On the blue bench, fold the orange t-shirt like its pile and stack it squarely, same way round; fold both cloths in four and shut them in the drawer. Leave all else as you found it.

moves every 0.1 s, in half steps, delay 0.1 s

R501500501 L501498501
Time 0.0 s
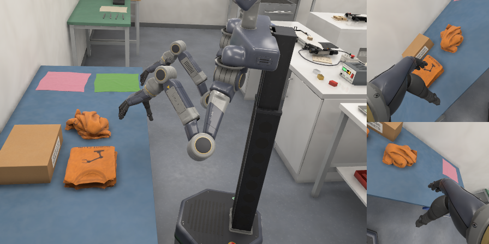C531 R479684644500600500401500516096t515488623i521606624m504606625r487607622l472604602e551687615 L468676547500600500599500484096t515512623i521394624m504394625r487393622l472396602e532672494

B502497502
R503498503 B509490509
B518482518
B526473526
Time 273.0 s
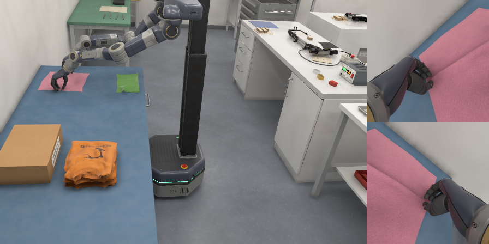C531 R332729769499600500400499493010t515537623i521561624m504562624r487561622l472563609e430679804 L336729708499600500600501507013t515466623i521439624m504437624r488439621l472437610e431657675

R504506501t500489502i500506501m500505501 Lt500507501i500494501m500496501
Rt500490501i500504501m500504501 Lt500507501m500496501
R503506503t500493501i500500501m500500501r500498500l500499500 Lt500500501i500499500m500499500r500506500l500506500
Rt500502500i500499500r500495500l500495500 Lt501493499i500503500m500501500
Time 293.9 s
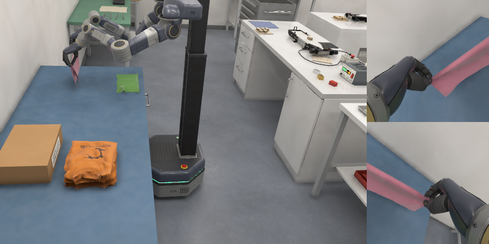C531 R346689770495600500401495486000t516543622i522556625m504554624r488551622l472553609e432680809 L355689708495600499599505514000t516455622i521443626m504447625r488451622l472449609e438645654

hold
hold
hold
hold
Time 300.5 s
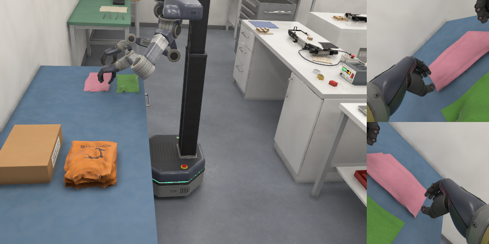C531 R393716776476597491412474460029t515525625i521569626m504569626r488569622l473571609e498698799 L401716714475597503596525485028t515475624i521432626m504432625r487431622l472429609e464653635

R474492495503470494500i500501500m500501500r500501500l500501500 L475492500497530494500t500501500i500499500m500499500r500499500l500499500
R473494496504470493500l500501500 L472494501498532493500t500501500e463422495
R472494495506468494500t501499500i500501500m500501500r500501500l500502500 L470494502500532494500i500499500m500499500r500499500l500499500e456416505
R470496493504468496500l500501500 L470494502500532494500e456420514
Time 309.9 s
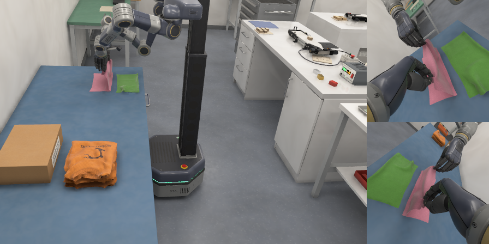C531 R396701770501600497504497400000t516545622i521557625m505554624r487551622l473553609e452693810 L399702723499600503524503403000t515454622i522444626m504446624r487450622l473448609e441601651

hold
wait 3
R504500501 L504500501
R511500503 L513498501
R520498502 L523498502
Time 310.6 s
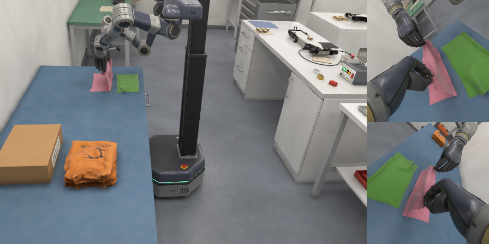C531 R396701770501600497504497400000t516545622i521557625m505554624r487551622l473553609e453693810 L399702723499600503524503403000t515454622i522444626m504446624r487450622l473448609e441601651

R527498501499500501500 L530498501
R527500501 L533498501
R518502501 L523500500
R504502499 L508502497e503506494
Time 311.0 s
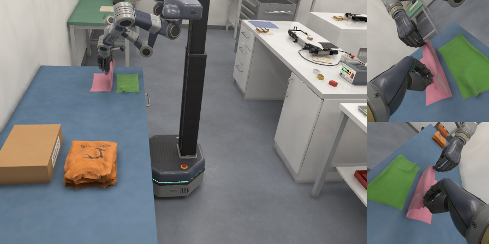C531 R401701770500600497504497400000t516545622i521557625m505554624r487551622l473553609e457695809 L405701723499600503524503403000t515454622i522444626m504446624r487450622l473448609e443599650

R486508495 L489506495e500522489
R469512492 L473512493e493528493
R465514494 L467516494500498500500e487528502
R469518495m500496499 L470518496
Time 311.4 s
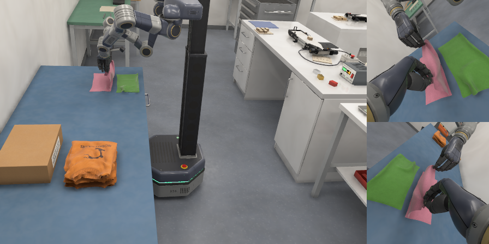C531 R396703769500600497504497400000t516545622i521557625m505554624r487551622l473553609e453694809 L402704722499600503524503403000t515454622i522444626m504446624r487450622l473448609e442604648

R473520496 L474518498
R476520496l500499500 L476520496
R474522495t501513494 L476524496
R474526495 L476526496
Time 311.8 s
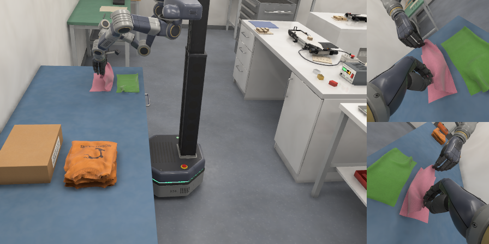C531 R390708768501600497504497400000t516545622i521557625m504554624r487551622l473553609e450693810 L395708721499600503524503403000t515454622i522444626m504446624r487450622l473448609e439610649

R477526495 L476526496
R477526498499500501500 L476524496
R477526498 L477524498
R477524498 L477526498
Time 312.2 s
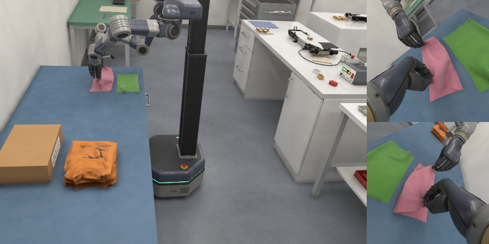C531 R384715767500600496504496400000t516545622i521557625m504553624r487551622l473552609e448691809 L389714720499600503524503403000t515454622i522444626m504446624r487450622l473448609e437616651

R477524498 L477526498
R477526498 L477526498
R479528496 L479526496
R479528496 L480526498
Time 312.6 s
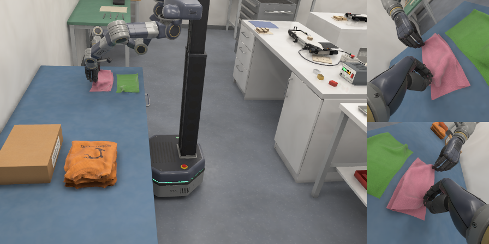C531 R379721766500600496504496400000t516545622i521557625m504553624r487551622l473552609e445690809 L384721719499600503524503403000t515454622i522444626m504446624r487450622l473448609e434623653

R483524497 L483526497
R487522499 L486524497
R492518500 L493518499
R497512500 L496512499
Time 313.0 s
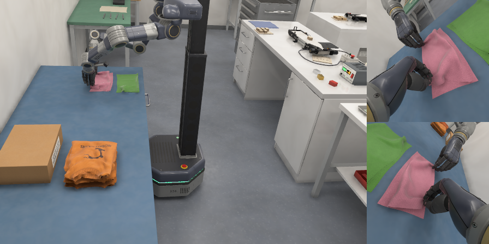C531 R375726766500600496504496400000t516545622i521557625m504553624r487551622l473552609e443689809 L380726719499600503524503403000t515454622i522444626m504446624r487450622l473448609e433629655

R500504500
hold
Ri499488496
hold
